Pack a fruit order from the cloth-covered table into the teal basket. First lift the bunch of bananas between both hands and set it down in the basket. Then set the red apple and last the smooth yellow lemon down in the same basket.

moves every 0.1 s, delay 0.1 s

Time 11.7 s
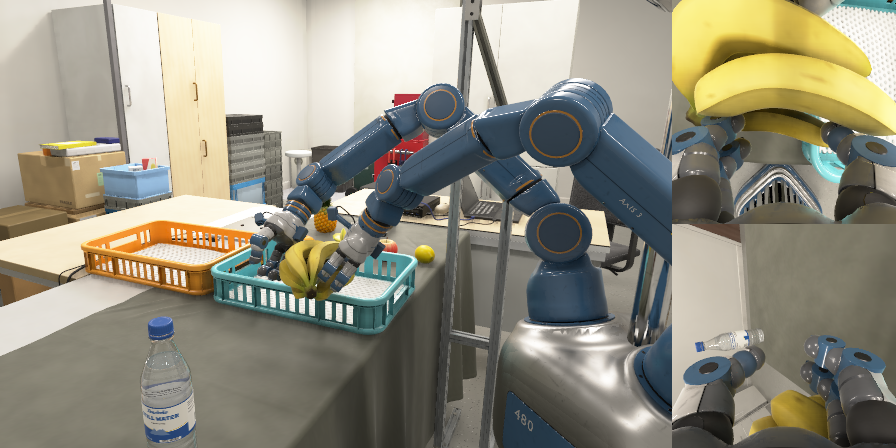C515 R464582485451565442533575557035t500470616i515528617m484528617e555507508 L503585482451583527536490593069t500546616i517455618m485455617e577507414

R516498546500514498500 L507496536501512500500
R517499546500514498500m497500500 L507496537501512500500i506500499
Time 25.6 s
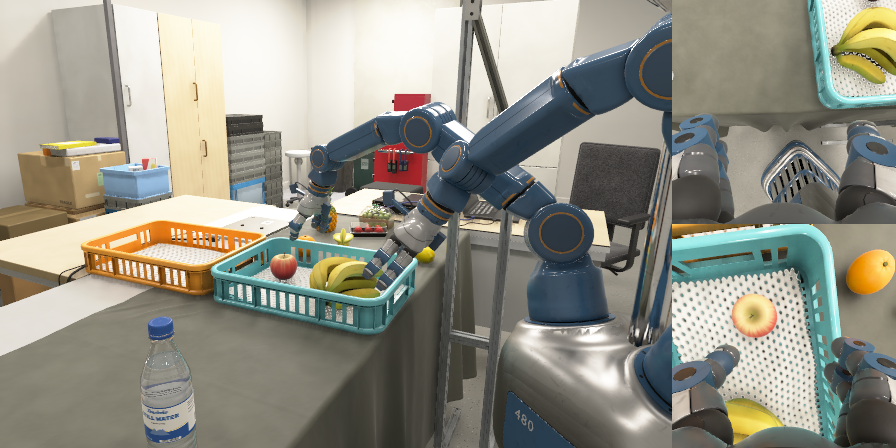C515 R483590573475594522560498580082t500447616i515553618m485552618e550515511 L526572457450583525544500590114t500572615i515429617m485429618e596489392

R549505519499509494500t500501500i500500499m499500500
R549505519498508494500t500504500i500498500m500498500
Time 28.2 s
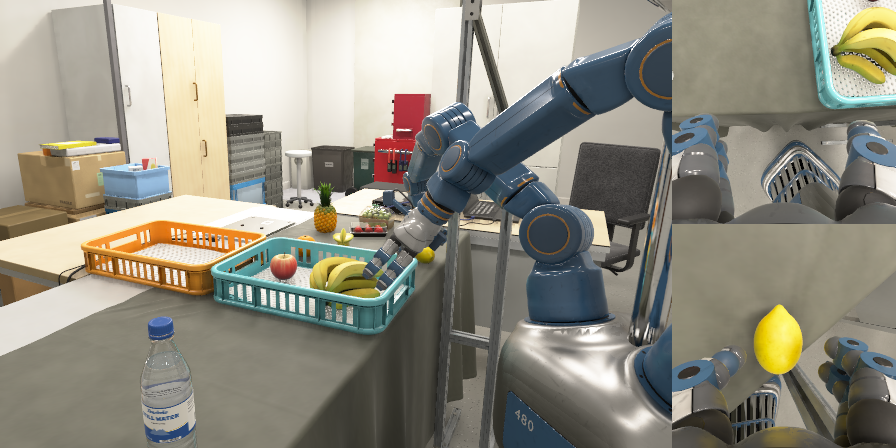C515 R570612608519595526588472537070t500453616i515546618m485546618e564518529 L526572457450583525544500590114t500572615i515429617m485429618e596489392

R502515502t500511500i500488500m500488500
R501508501t500503500i500498500m500498500
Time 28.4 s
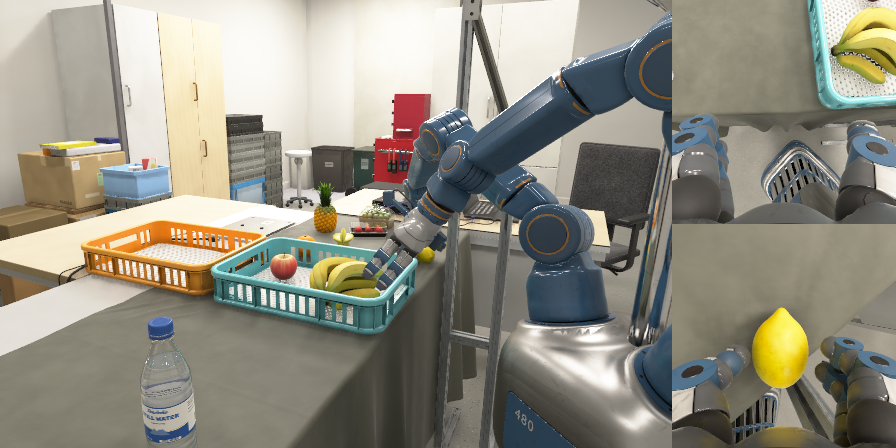C515 R571617608519595526588471537058t500459616i515540618m485540618e563522531 L526572457450583525544500590114t500572615i515429617m485429618e596489392

Rt500506499i500495499m500496499
Rt500510497i500492498m500492498
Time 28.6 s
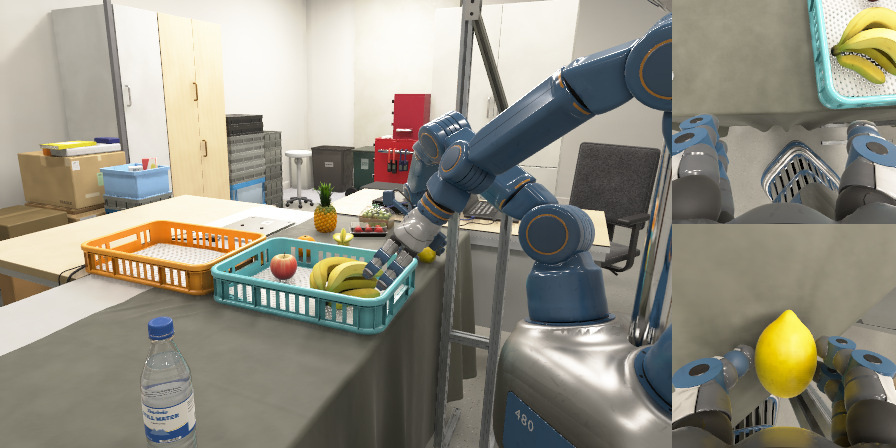C515 R571619609519594526588471537051t500463616i515537618m485536618e563522531 L526572457450583525544500590114t500572615i515429617m485429618e596489392

Rt500511497i500491498
Rt500511497i500491498m500490498
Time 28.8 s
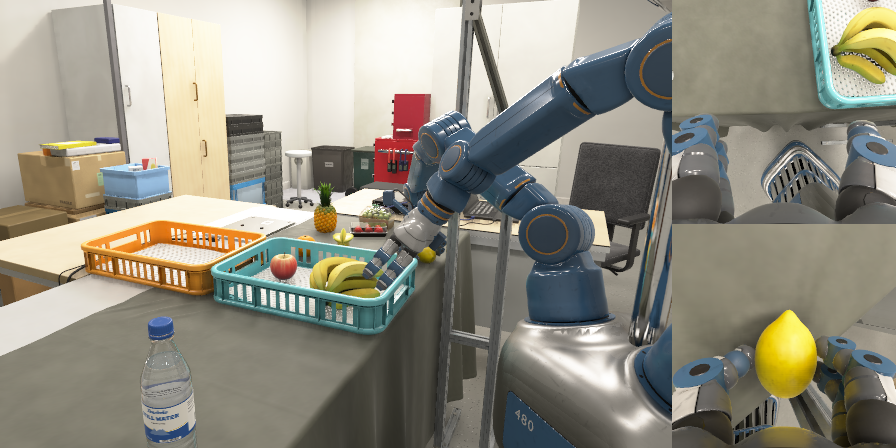C515 R571619609519594526588471537048t500465615i515536617m485535617e563522531 L526572457450583525544500590114t500572615i515429617m485429618e596489392

Ri500490498
hold
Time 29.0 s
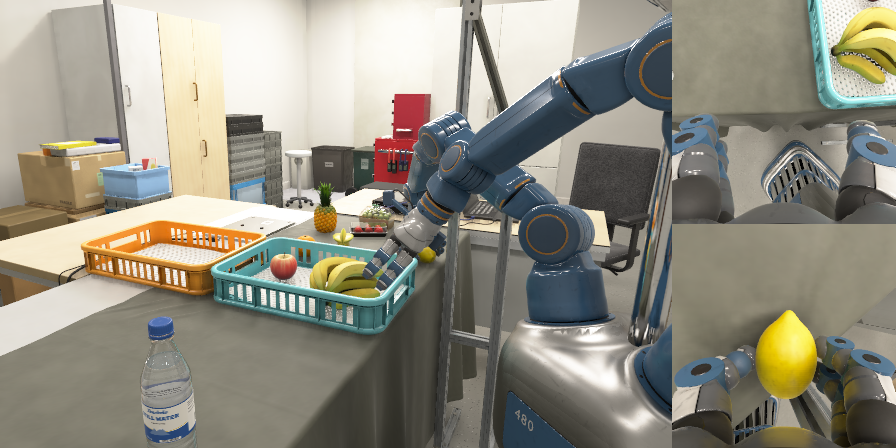C515 R571619609519595526588472537046t500466615i515534617m485534617e563522531 L526572457450583525544500590114t500572615i515429617m485429618e596489392

hold
R499489499
R497477498500499500500
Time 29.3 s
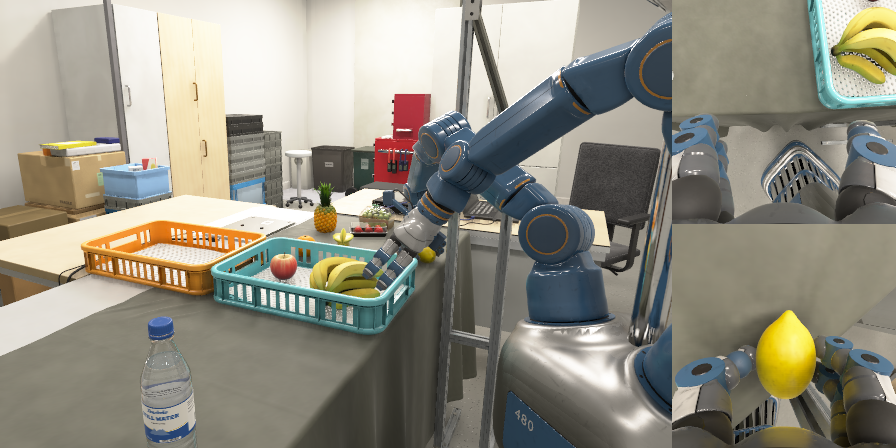C515 R571617609519595526588471537046t500466615i515534617m485534617e564521531 L526572457450583525544500590114t500572615i515429617m485429618e596489392

R493465496500498500500
R490456494500497500500
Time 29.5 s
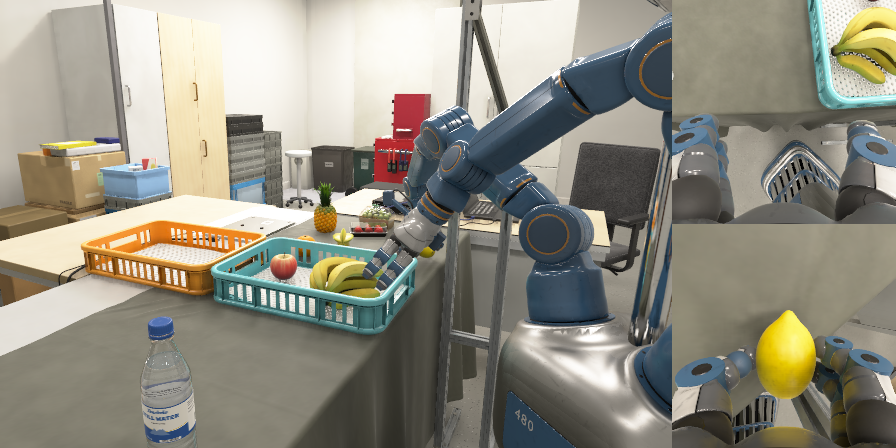C515 R570612608519595527588472538046t500466615i515534617m485534617e564519530 L526572457450583525544500590114t500572615i515429617m485429618e596489392

R485451491500495500500
R480452488500494500500
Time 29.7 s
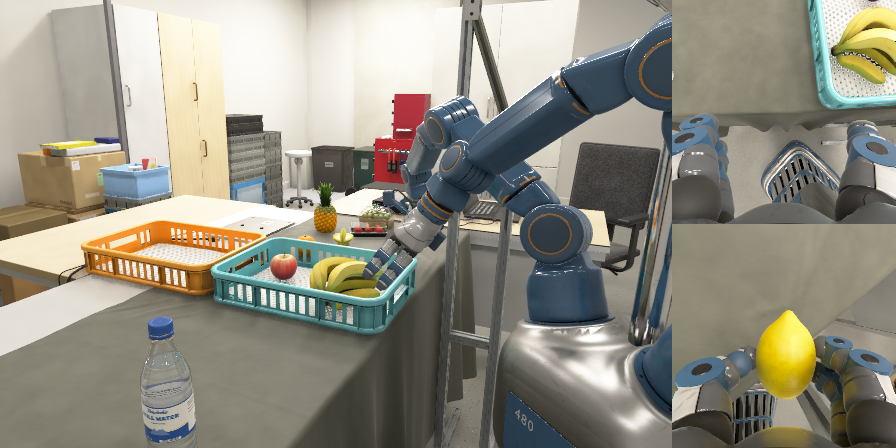C515 R567602606518594527587472541046t500466615i515534617m485534617e565514526 L526572457450583525544500590114t500572615i515429617m485429618e596489392

R471461484500493500500
R462471479500493500500
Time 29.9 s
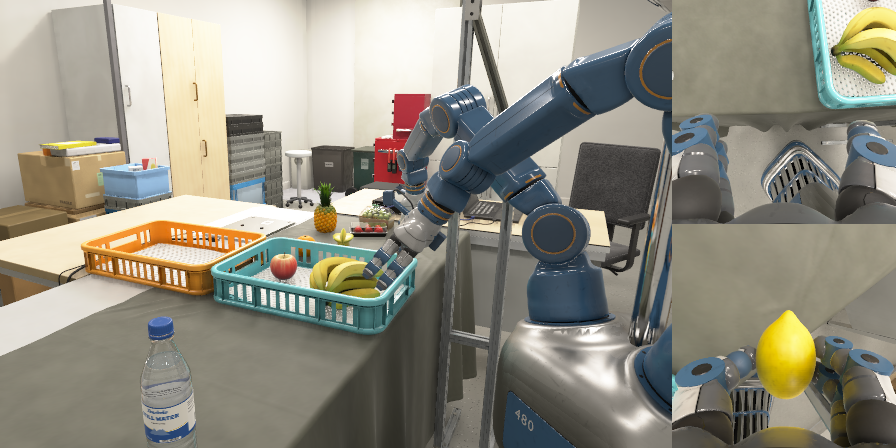C515 R560590602516594529584472546046t500466615i515534617m485534617e567506519 L526572457450583525544500590114t500572615i515429617m485429618e596489392

R456483476500492500500
R454492474500492500500
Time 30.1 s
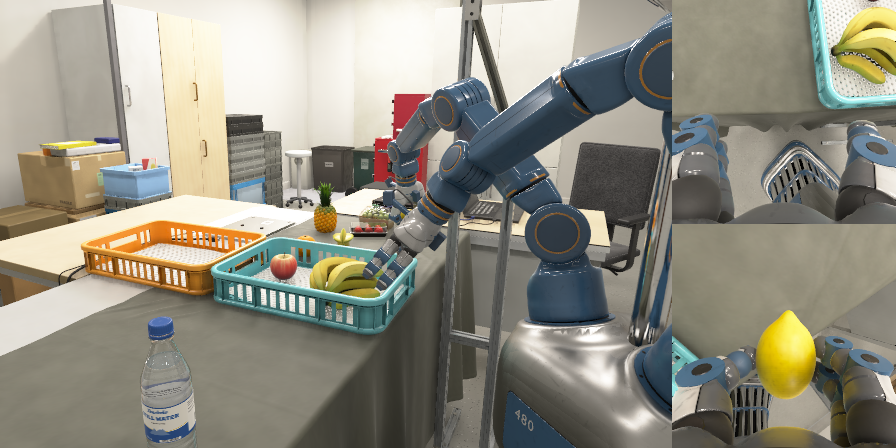C515 R553586598515594530582472550046t500466615i515534617m485534617e567504516 L526572457450583525544500590114t500572615i515429617m485429618e596489392

R453498473500493500500
R452500473500493500500
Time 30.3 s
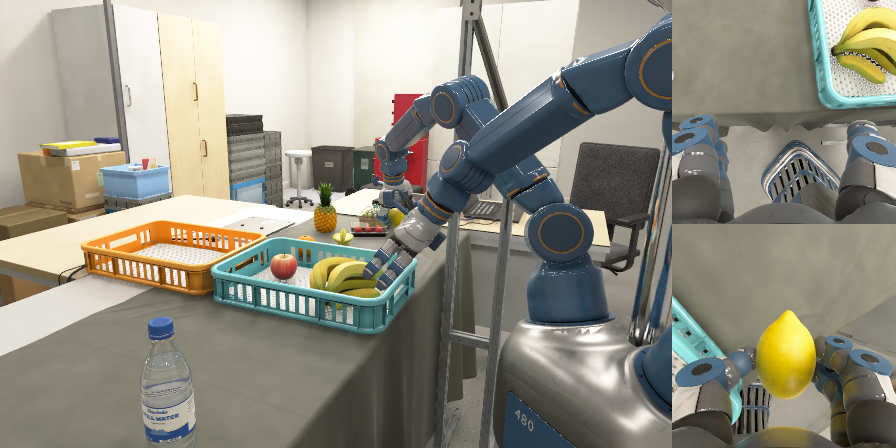C515 R542585592513594530579472555046t500466615i515534617m485534617e565502513 L526572457450583525544500590114t500572615i515429617m485429618e596489392

R452500473500492500500
R452499473499492500500e487504490
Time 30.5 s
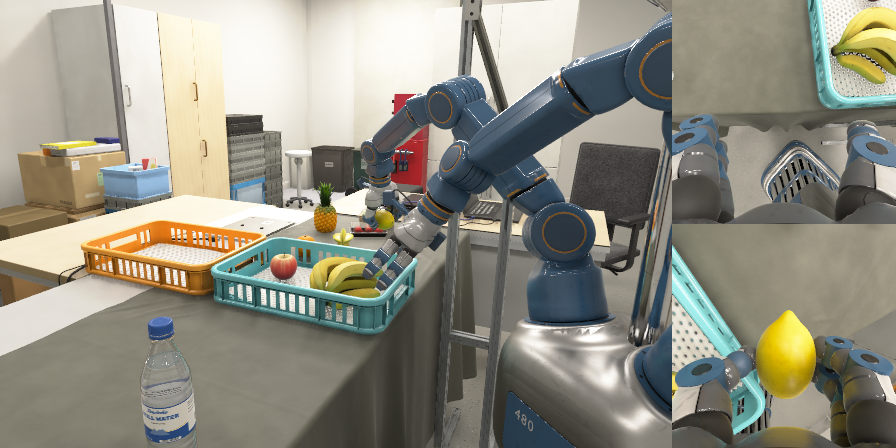C515 R532585586511594531575471559046t500466615i515534617m485534617e562502509 L526572457450583525544500590114t500572615i515429617m485429618e596489392

R453499473499493500500e486506491
R453500474500493500500e484508490
